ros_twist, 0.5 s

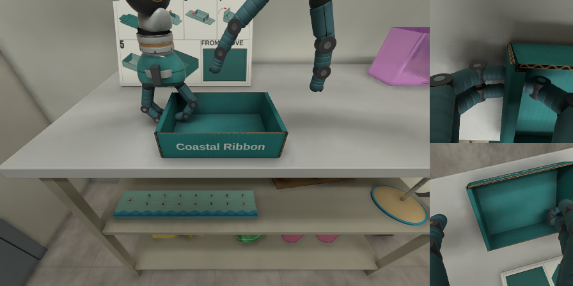R 460 -76 950, 0 16 -99, 14 98 16, 126, tips 0 -75 145, 12 74 147, -12 74 147. L 547 103 810, 1 1 -100, 0 -100 -1, 4, tips 0 19 131, 12 -2 130, -12 -2 131. Base. Head 0 40. Camera 193 0 1037, 77 0 -64, 0 -100 0

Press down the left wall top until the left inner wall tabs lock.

right_twist: {linear: {x: 0.002, y: -0.007, z: 0.004}, angular: {x: -0.01, y: 0.00, z: 0.00}}
right_gripper: {position: 0.126}
right_thumb: {thumb_x: 0.000, thumb_y: 0.000, thumb_z: 0.000}
right_index: {index_x: 0.000, index_y: 0.000, index_z: 0.000}
right_middle: {middle_x: 0.000, middle_y: 0.000, middle_z: 0.000}
left_twist: {linear: {x: 0.004, y: 0.000, z: -0.001}, angular: {x: 0.00, y: 0.00, z: 0.00}}
left_gripper: {position: 0.000}
left_thumb: {thumb_x: 0.000, thumb_y: 0.004, thumb_z: 0.003}
left_index: {index_x: 0.000, index_y: -0.002, index_z: 0.001}
left_middle: {middle_x: 0.000, middle_y: -0.002, middle_z: 0.001}
cmd_vel: {linear: {x: 0.000, y: 0.000}, angular: {z: 0.000}}
head: {pan: 0.00, tilt: 0.00}
